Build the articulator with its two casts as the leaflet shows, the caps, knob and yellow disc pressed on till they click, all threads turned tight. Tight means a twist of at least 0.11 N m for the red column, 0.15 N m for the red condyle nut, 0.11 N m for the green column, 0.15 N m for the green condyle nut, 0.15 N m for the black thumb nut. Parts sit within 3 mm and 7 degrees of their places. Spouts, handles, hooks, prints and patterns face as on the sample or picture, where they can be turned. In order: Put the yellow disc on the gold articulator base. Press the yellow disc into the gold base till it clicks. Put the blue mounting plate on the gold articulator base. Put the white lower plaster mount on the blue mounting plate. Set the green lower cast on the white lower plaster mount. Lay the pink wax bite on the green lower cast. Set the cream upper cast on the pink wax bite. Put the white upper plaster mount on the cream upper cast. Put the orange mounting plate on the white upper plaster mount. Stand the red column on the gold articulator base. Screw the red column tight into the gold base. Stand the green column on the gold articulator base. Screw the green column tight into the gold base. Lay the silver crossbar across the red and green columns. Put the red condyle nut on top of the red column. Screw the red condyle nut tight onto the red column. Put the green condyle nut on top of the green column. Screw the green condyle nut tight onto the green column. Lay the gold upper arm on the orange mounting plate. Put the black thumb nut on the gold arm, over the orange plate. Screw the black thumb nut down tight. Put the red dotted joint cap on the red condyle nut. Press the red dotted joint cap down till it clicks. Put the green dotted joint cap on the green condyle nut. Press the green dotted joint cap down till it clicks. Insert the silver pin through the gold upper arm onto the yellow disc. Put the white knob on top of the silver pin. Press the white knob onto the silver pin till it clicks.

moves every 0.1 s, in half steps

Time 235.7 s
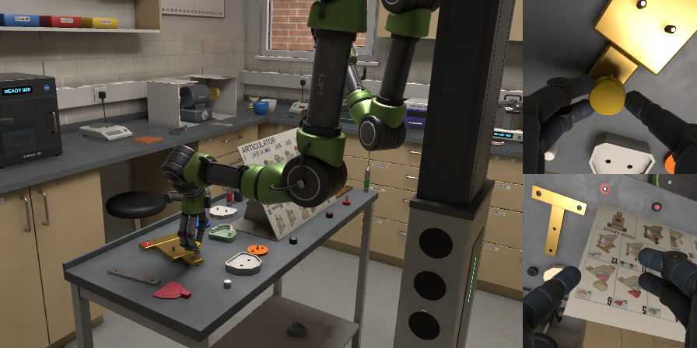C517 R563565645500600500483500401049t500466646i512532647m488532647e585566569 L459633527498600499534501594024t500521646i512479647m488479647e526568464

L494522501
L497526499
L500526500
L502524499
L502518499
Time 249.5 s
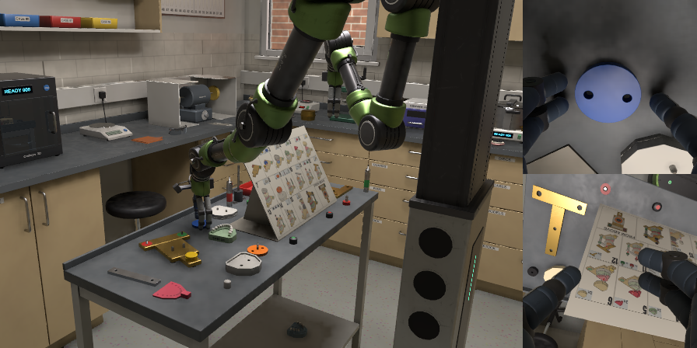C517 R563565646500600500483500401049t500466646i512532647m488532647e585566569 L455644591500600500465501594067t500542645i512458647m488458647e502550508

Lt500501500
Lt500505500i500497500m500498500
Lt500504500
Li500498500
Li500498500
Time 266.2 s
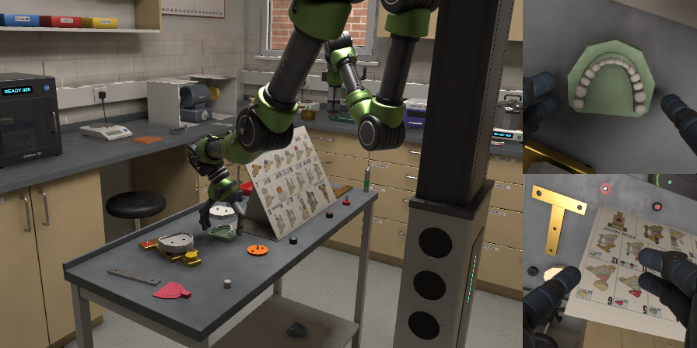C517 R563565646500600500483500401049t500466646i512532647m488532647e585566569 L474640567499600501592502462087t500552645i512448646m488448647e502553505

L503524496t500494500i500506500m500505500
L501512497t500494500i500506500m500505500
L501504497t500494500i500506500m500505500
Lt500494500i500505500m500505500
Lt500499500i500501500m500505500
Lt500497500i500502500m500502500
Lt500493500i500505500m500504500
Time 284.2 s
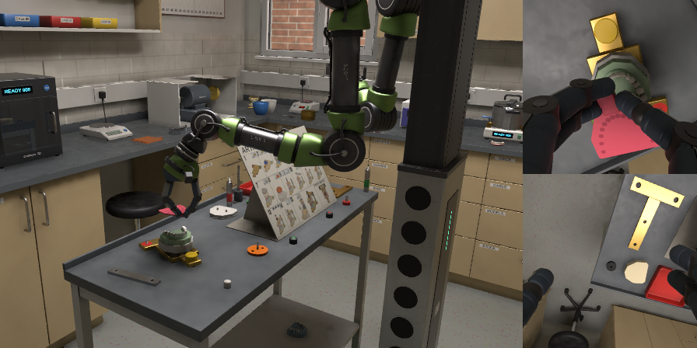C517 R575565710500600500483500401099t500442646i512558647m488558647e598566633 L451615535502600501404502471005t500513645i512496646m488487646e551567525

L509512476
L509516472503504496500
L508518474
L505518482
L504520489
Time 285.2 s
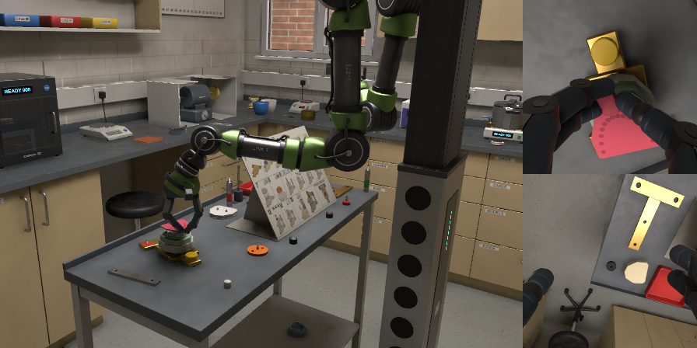C517 R575565710500600500483500401099t500442646i512558647m488558647e598566633 L452624531504600502404504473005t500513645i512496646m488487646e553567525

L501516497500500500500
L502510499
hold
hold
hold
R493516499496514502500 Lt500495498i500501500m500508497
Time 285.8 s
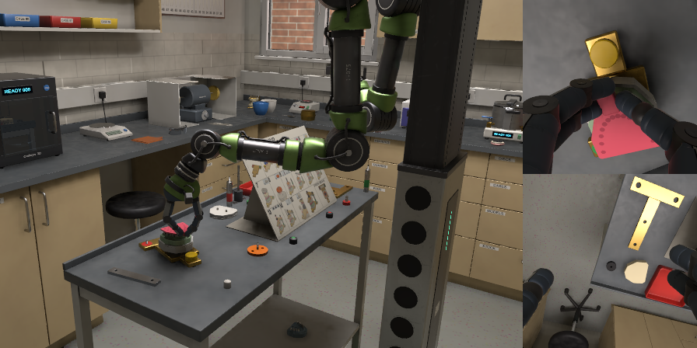C517 R575565710500600500483500401099t500442646i512558647m488558647e598566633 L452626531504600502404504473005t500513645i512496646m488487646e553567525

R483536497492530506500 Lt500498499i500501500m500503499
R463572496484560512500 L501498497t500501500i500499500m500499500
R448602494478584519500 Lt500502500i500497500m500498500
R437624492475606527500 L502494499t500503500i500496500m500497500
R431634491478616533500 L502490499t500504500i500495500m500496500
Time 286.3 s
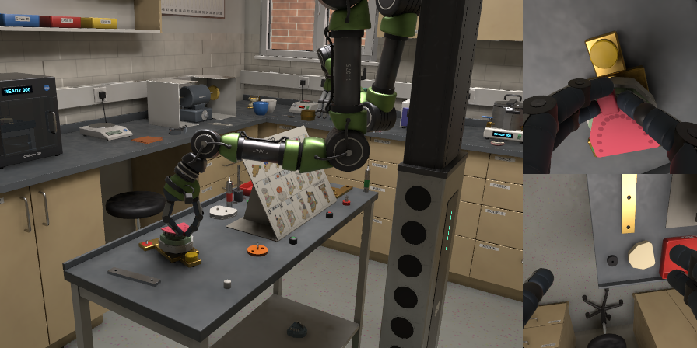C517 R566581709487599490443485419099t500442646i512558647m488558647e597566633 L452626530504600502404504473009t500515645i512494646m488485647e553567525

R433632490482622537500 L502480499t500506501i500488501m500495500
R437624488488626539500 L501466497t500503501m500497500
R442608485491626537500 L499442494500498500500t500502500m500499500
R444596485496626533500 L498418490500494500500i500496500
R448582483497626526500 L492392484499488503500
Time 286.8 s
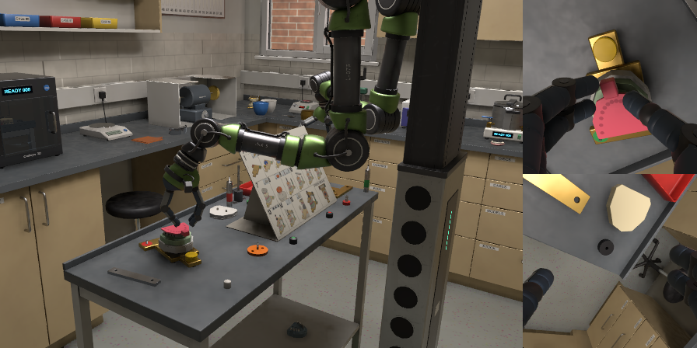C517 R553604707459591504409460486099t500442646i512558647m488558647e599567627 L452619530504600502404504473021t500520645i512482647m488481647e552567525

R448572485498626519500 L490374478499484503500
R450562484497626512500 L485364474499482503500
R451556486494626507500 L484362472498480501500
R451550486488626503500 L484362470496478502500
R452544487480624500500 L485364469496478502500
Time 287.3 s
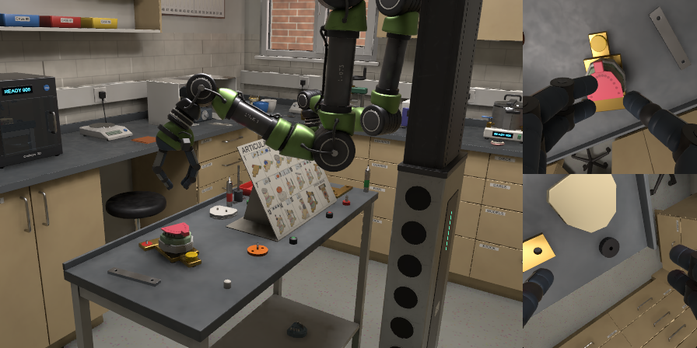C517 R540620704473588540445452569099t500442646i512558647m488558647e598567626 L448589525501600501409502459022t500520645i512481646m488481647e543568526

R452540487468622498500 L486374471498480501500
R453534489456616496500 L487388473498482501500
R457530489445602500500 L490414478498484501500
R463524493439584502500 L495442485498488501500
R475516494448560507500 L500468491
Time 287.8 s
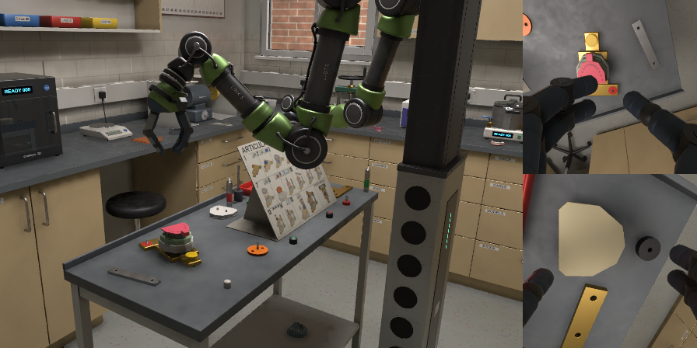C517 R531628702502598519515481597099t500442646i512558647m488558647e586563641 L445567520500600500415500448022t500520645i512481646m488481647e527566527

R485510496461538507500
R494504496478520506500
hold
hold
L499500498
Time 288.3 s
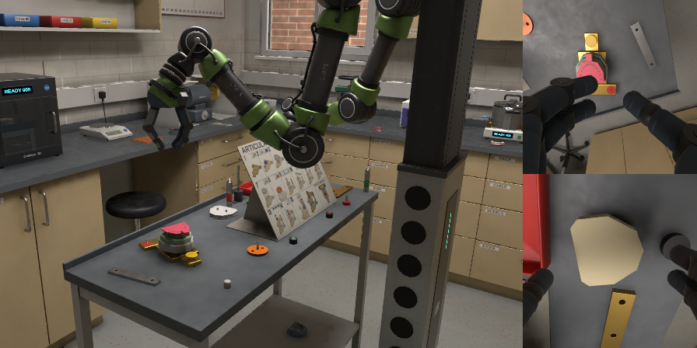C517 R528630701500600501532499595099t500442646i512558647m488558647e584561647 L446565519500600499415500447022t500520645i512481646m488481647e526566527

hold
hold
hold
hold
R504500500
hold
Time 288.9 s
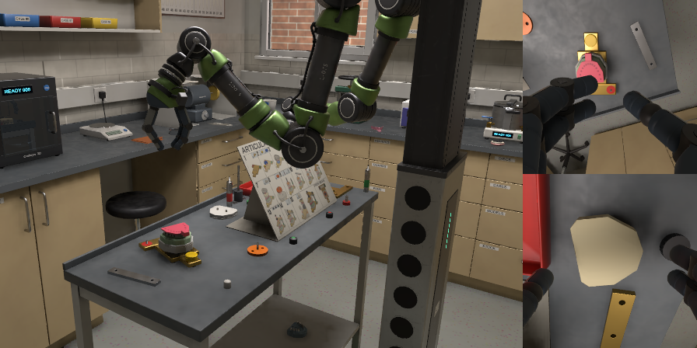C517 R528630701500600502532498595099t500442646i512558647m488558647e584561647 L445565519500600499415500447022t500520645i512481646m488481647e526566527

hold
hold
R500504500t500503500i500497500m500497500
R499514498t500504500i500496500m500496500
R497528499t500504500i500496500m500496500
R497538499t500504500i500496500m500496500
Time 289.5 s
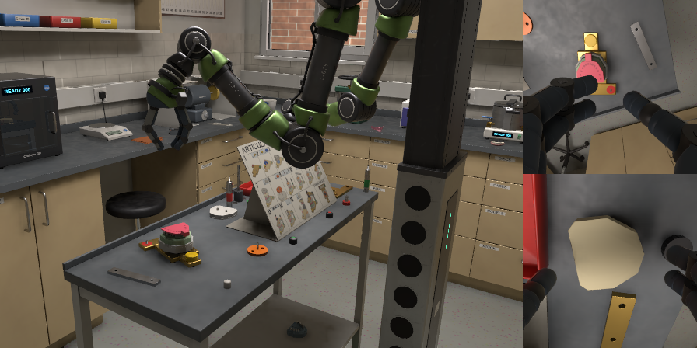C517 R528632701501600501532498595093t500445646i512554647m488554647e583560648 L445566519500600499415500447022t500520645i512481646m488481647e526566527

R497544499t500504500i500495500m500495500
R499544498t500504500
R501534497t500504500i500495500m500495500
R502522499t500504500i500495500m500495500
R502510499t500504500i500495500m500495500
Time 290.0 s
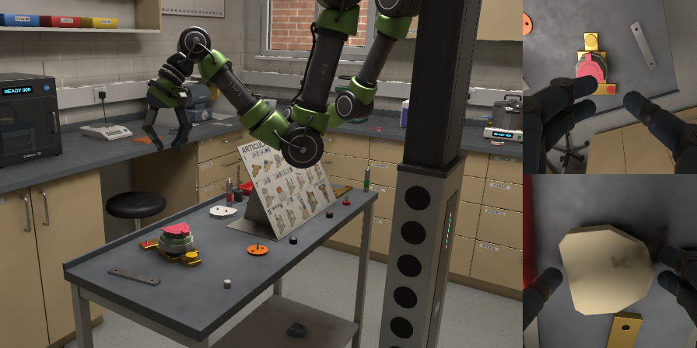C517 R528641701501600501532499595081t500451646i512548647m488548647e582559650 L445566519500600499415500447022t500520645i512481646m488481647e526566527

R502504499t500504500i500495500m500495500
Rt500505500i500495500m500495500
Rt500505500i500495500m500495500
Rt500505500i500495500m500495500
Rt500505500i500495500m500495500
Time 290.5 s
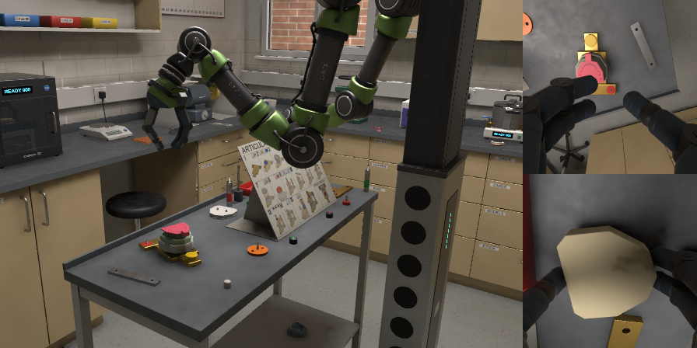C517 R528641701500600502532498595067t500457646i512541647m488541647e581559650 L445566519500600499415500447022t500520645i512481646m488481647e526566527

Rt500500499i500495500m500495500
Rt500502500i500498500m500498500
Rt500507499i500496499m500496499
Rt500513499i500494499m500493499
Ri500493499
Rt500513499i500491499m500491499
Ri500490499m500490499
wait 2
R502494499
R502490499
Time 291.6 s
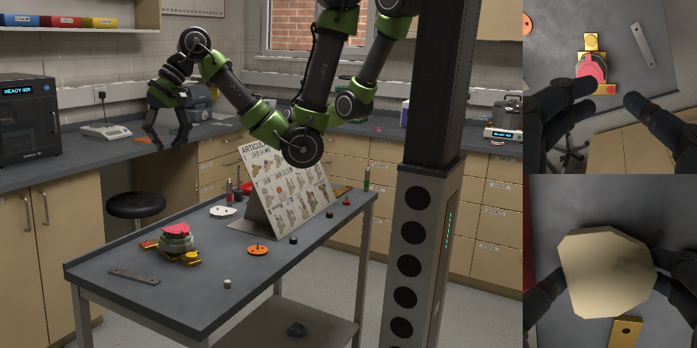C517 R528641701500600502532498595064t500459645i512540646m488540647e581559650 L445566519500600499415500447022t500520645i512481646m488481647e526566527

R501476497504500498500
R496460491507494501500
R484438472519478502500
R471422452530458503500
R458424429540436505500
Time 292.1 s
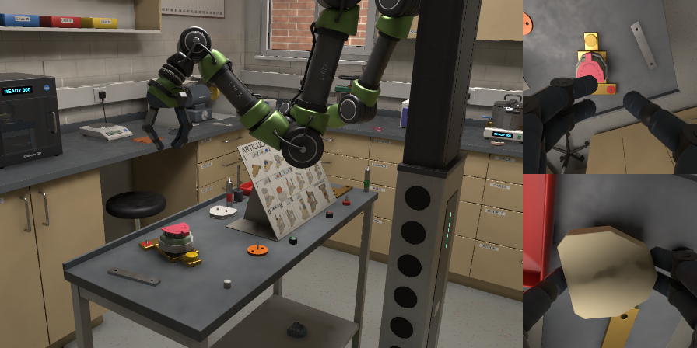C517 R525632698499599511522490597064t500459645i512540646m488540647e584562642 L445565519500600499415500447022t500520645i512481646m488481647e526566527

R451438415545418505500
R452460412542406509500
R456476417536400510500
R462488425527396511500
R467492430520394510500
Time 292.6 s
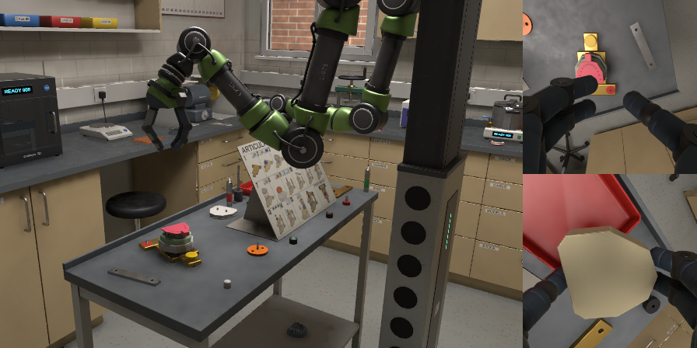C517 R515623681477592532460461583064t500459645i512540646m488540647e591566628 L445566519500600499415500447022t500520645i512481646m488481647e525566527

R471496434513394509500
R473496438508394507500
R473498438503392505500
R474496440499392503500
R474496440497390499500
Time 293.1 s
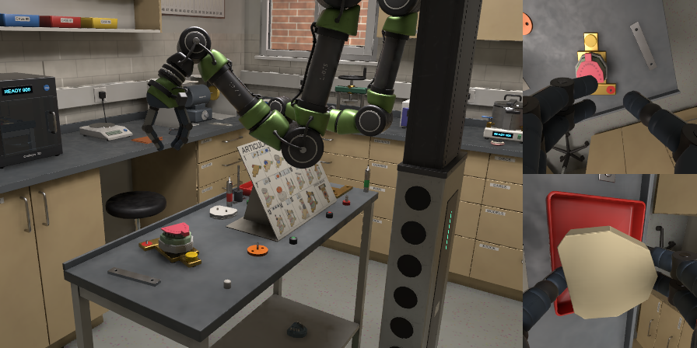C517 R507623667454589508416454529064t500459645i512540646m488540647e593567624 L445566519500600499415500447022t500520645i512481646m488481647e525566527

R474494440496390497500
R474494437496390495500
R475492432494390492500
R474488431494388487500
R474484426495388485500
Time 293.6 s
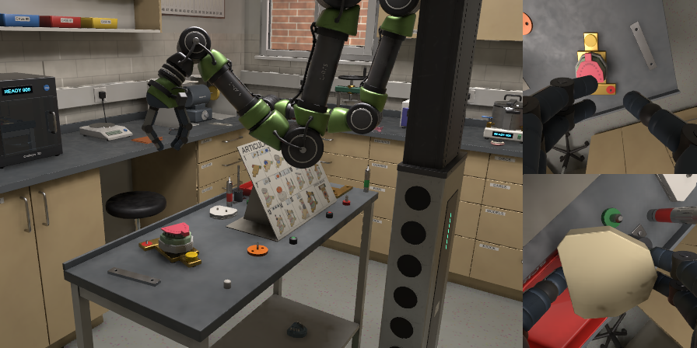C517 R502622653467590471419458460064t500459645i512540646m488540647e585565627 L445566519500600499415500447022t500520645i512481646m488481647e525566527

R476480421497388484500
R476478416499388483500
R478478417500396482500
R482478424501408484500
R490482441501432488500
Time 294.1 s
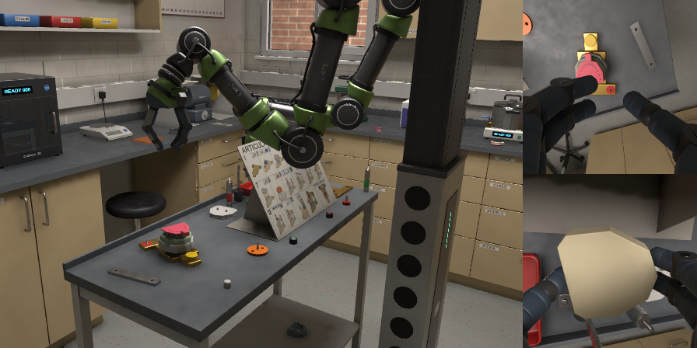C517 R497618635509591460467465412064t500459645i512540646m488540647e571562625 L445566519500600499415500447022t500520645i512481646m488481647e526566527

R495486461501454493500
R499492479500474496500
hold
hold
hold
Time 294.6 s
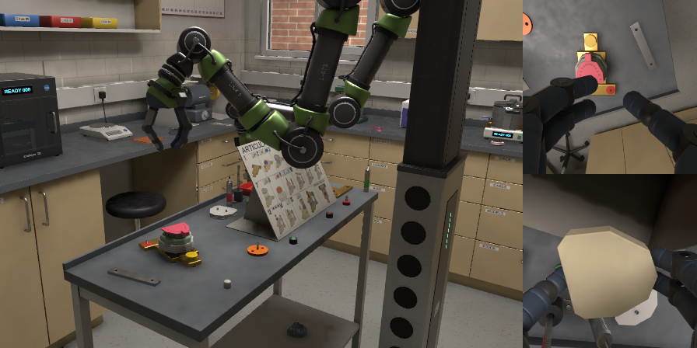C517 R496616630521591464485466407064t500459645i512540646m488540647e568560623 L445566519500600499415500447022t500520645i512481646m488481647e526566527

hold
hold
B501506500
B503517500
B506530500
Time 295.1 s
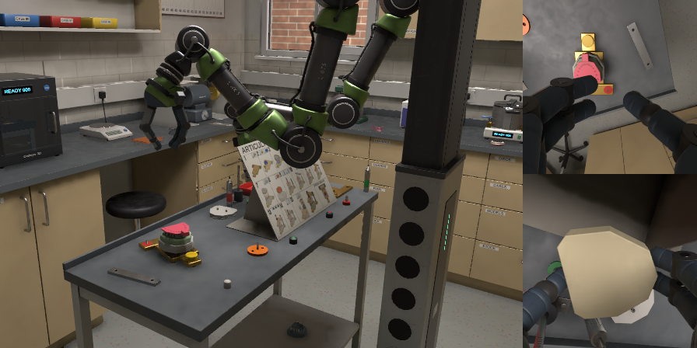C517 R494616628520591463485466407064t500459645i512540646m488540647e566560620 L443565517500600499415499447022t500520645i512481646m488481647e523566524

B508540501
B509548501
B509554501
B510555501
B510553501
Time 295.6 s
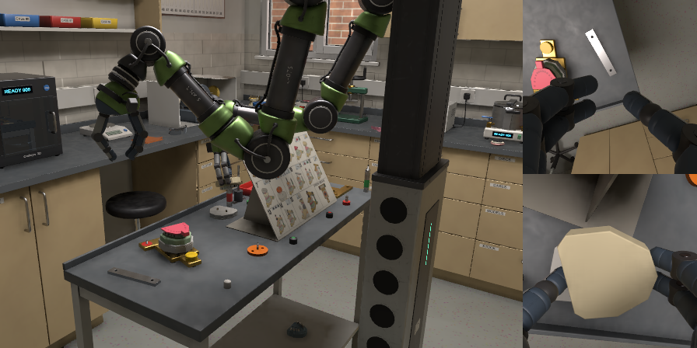C517 R472616606521591464485466407064t500459645i512540646m488540647e547560601 L422566494500600500415500447022t500520645i512481646m488481647e505566505

B509548501
B507542500
B505532500
B504521500
B502509501
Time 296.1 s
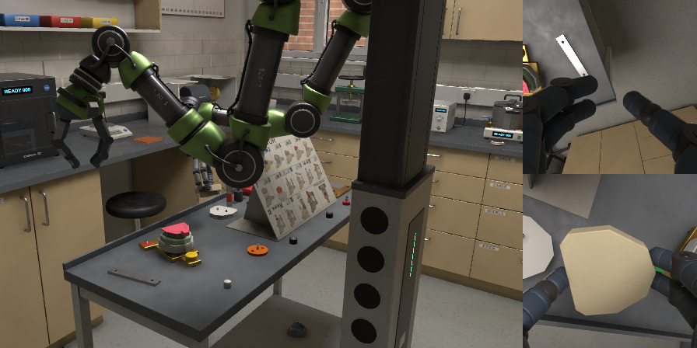C517 R460616593521591464485466407064t500459645i512540647m488540647e533561586 L410566481500600500415500447022t500520645i512481646m488481647e491566490

hold
hold
hold
hold
hold
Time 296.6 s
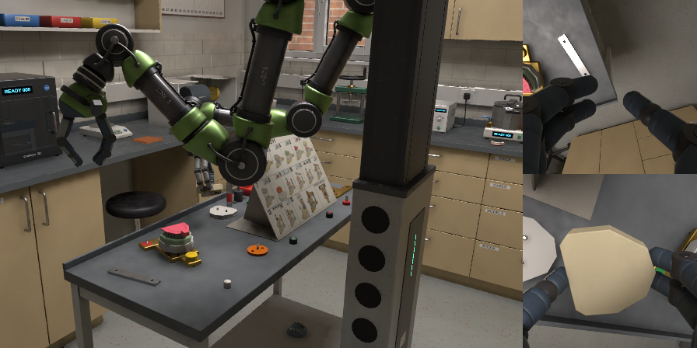C517 R461616594521591464486466407064t500459645i512540647m488540647e532560586 L411565482500600499416500446022t500520645i512481646m488481647e490566490

hold
hold
hold
hold
R501496488504496503500 Lt500504500i500496500m500496500
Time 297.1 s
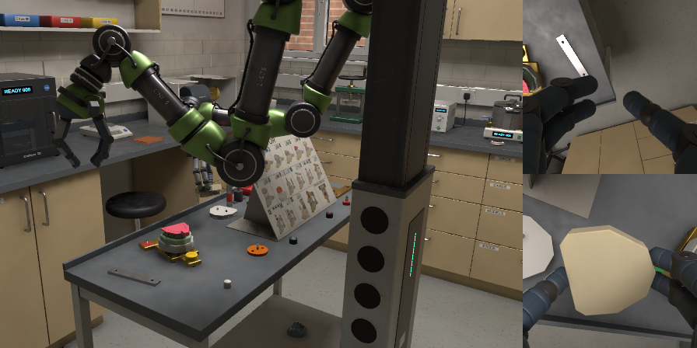C517 R460616593521591464486466407064t500459645i512540647m488540647e532560586 L410566482500600499416500446022t500520645i512481646m488481647e490566490

R495494469510488507500 Lt500512500i500487500m500488500
R486490438519478513500 Lt500520500i500480500m500480500
R479488413526466519500 Lt500525500i500474500m500474500
R476484392528458522500 Lt500527500i500472500m500472500
R474484384527454525500 Lt500525500i500474500m500474500
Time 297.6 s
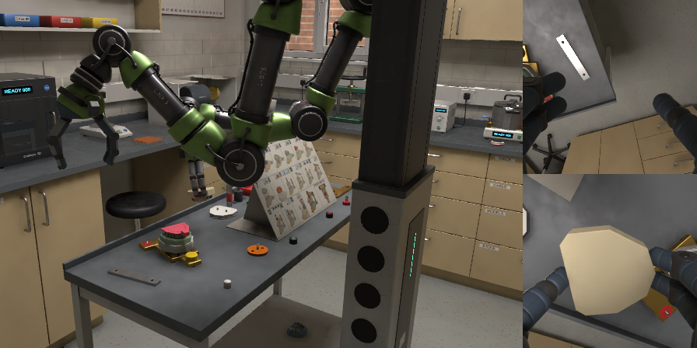C517 R456615578516597483509481402064t500459645i512540647m488540647e535561579 L410566482500600499416500446083t500551646i512451647m488451647e490566490

R474484382522450523500 Lt500517500
R474486382516448521500 Lm500491499
R474488382511448519500
R472490383506448517500
R473494391502452514500
